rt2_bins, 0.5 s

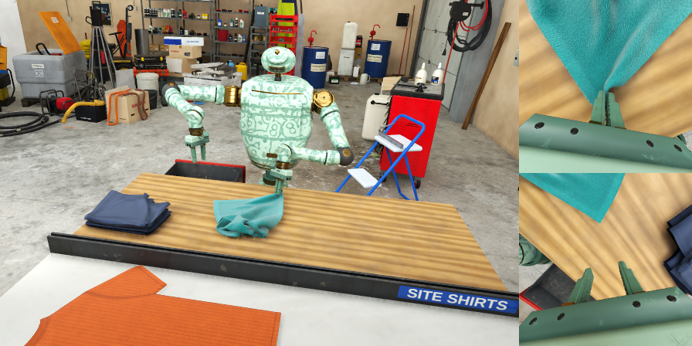R 389 -324 1019, 4 7 -100, 87 -50 0, 46. L 346 59 862, 26 -10 -96, -66 -74 -10, 4. Base. Camera 2019 206 1697, -91 -13 -40, -16 99 3

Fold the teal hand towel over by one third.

0 128 128 128 128 128 128 148 108 151 128 127 130 134 249 128 128 128
